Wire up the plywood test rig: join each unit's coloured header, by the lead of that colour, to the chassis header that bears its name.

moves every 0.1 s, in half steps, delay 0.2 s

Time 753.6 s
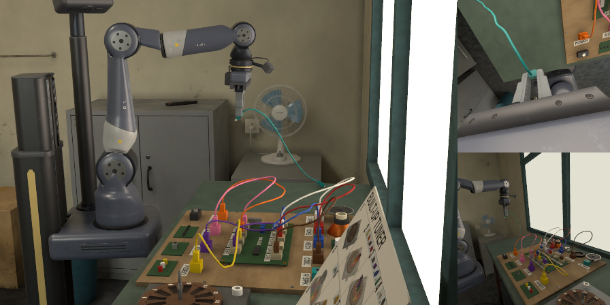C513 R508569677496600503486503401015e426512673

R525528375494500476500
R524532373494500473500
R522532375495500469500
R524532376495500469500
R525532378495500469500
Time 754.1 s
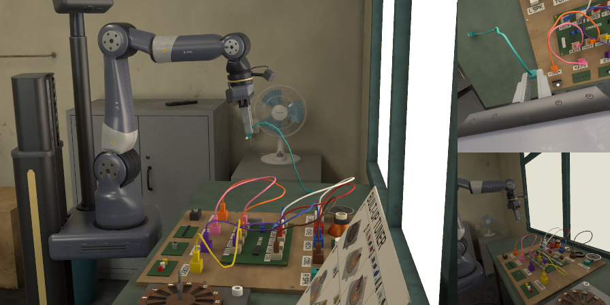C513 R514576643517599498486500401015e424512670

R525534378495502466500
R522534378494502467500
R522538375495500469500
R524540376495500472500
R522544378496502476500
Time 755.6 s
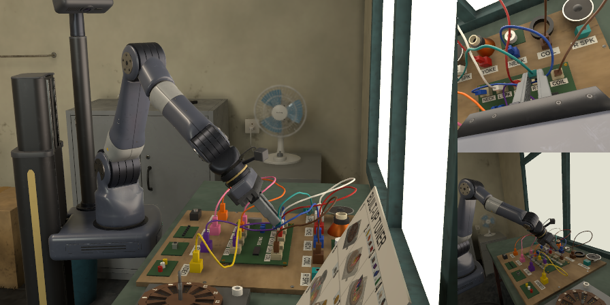C513 R527615572563577491486501401015e446526635

hold
R499500501
hold
hold
hold
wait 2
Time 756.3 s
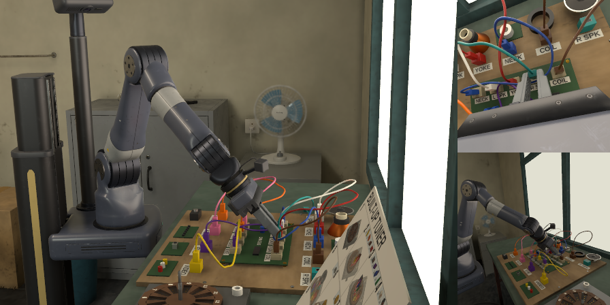C513 R527620572563577491486501401015e447527633

R500500503
hold
R500498503
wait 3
R499504501
R499510501499498499500
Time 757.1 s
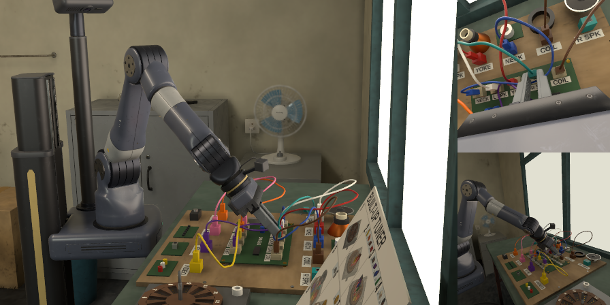C513 R527620572563577491486501401015e447527633

R499510501
R499508501
R500508500
R500510500
R500516500
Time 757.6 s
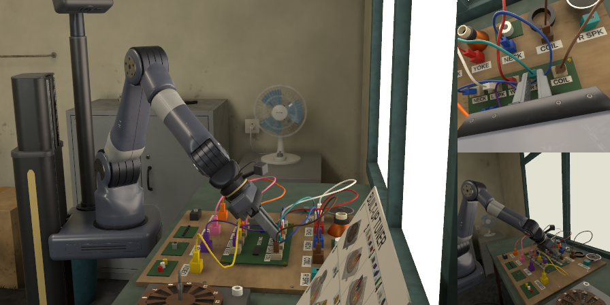C513 R526622573564577492487500401015e448527632

R500524500
R500532500
R500540500
hold
hold
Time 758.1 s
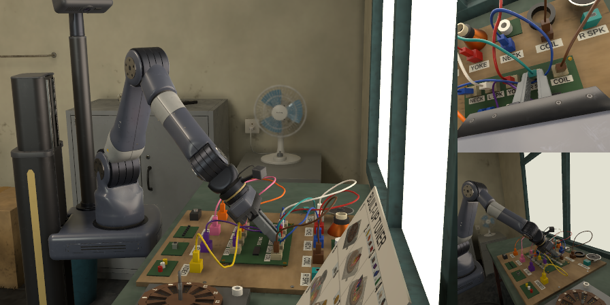C513 R526624573565575491487500401015e448528631

R500520500
R500510500
R500502500
R500496500
hold
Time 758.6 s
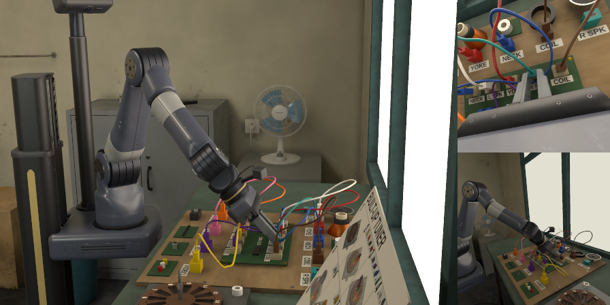C513 R527624573565576491487500401015e448528631

hold
R500496500500500500510
R500496500500500500509
R499498501
hold
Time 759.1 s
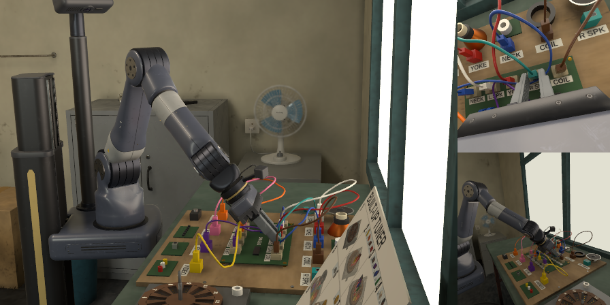C513 R527624572564577492486500401024e448528632

R499498501
R493492501
R484480504
R467454506
R452428507
R449404507504502502500
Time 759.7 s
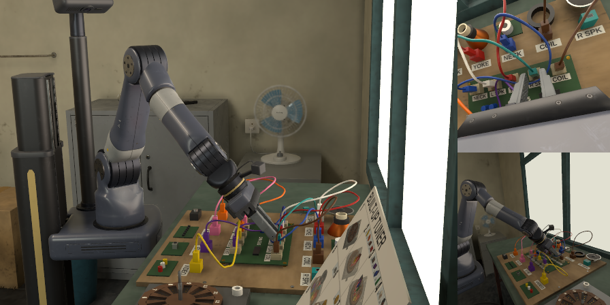C513 R524621573563577492487500401024e447527633

R459392509508504503500
R478398512517510506500
R499416520528516509500
R523438545538522514500
R539460570545528518500
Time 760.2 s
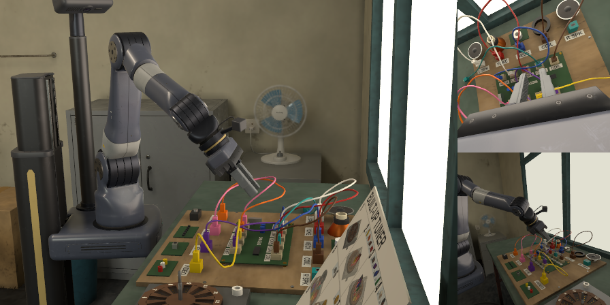C513 R514595576561579495480509402024e436519644

R550476591552534523500
R554490598553536527500
R554498601551538531500
R555504602550540535500
R555510602547542538500
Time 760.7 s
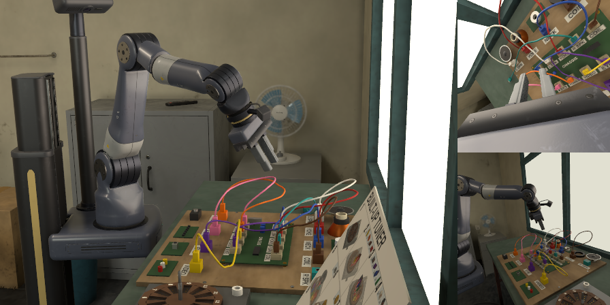C513 R526586597545588517448541425024e441519647

R554516601543542539500
R551524601540540542500
R548534598538540546500
R545550592535540549500
R543562586531538548500
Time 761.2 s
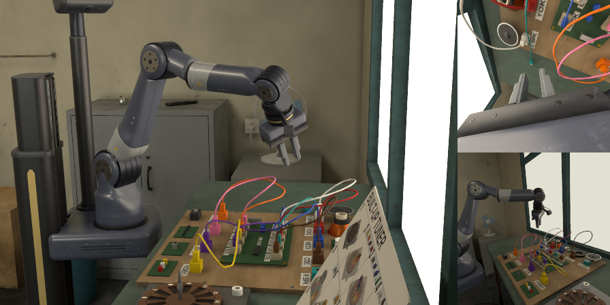C513 R541591625522589541411535470024e456525646

R537578578524532540500
R528590567516524532500
R517590550509512519500
R510584534504504507500
R505564520
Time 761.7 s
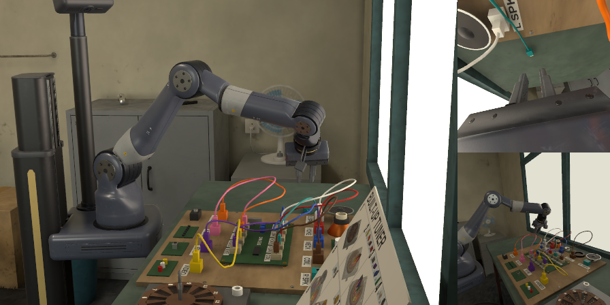C513 R552612646503582557400502503024e475538646

R501546513
R500526506
R499512501
R497502500
hold
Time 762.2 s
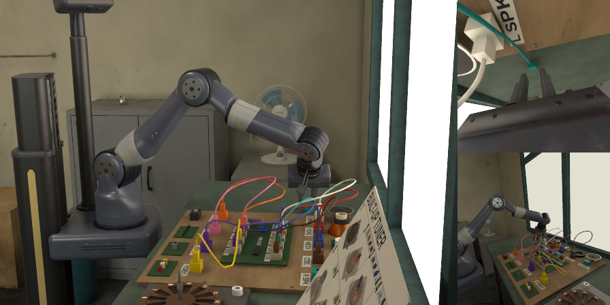C513 R553626650502582558400500503024e480543647

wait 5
R499498499
hold
R497498500
hold
hold
R501506501501492501500
R503514506503484500500
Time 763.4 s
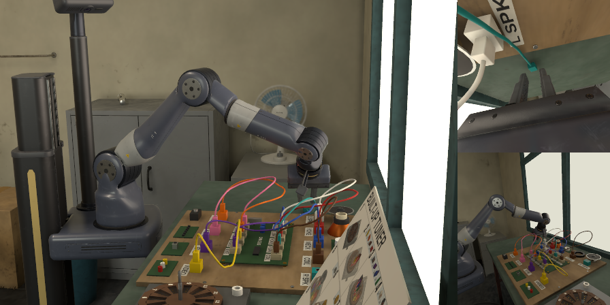C513 R553626650502582557400500503024e480543647

R501520513
R499522517
R498522518
R497518514
R497510508500498500500
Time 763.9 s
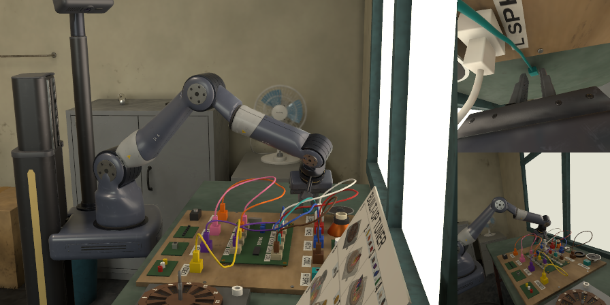C513 R553631653498581558400500496024e483547647

R498504504
hold
R497498500500502500476
R499498499
hold
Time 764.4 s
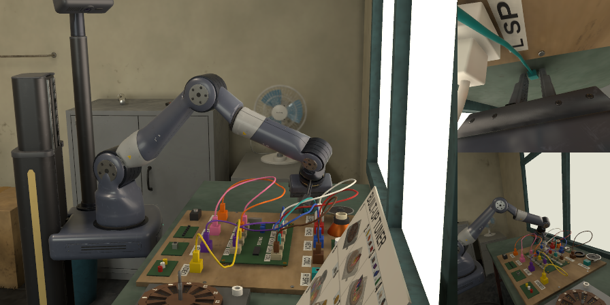C513 R553633655497581558400500496022e484547648

hold
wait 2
R499488501
R499472501
R497438500
R497406500500498497500
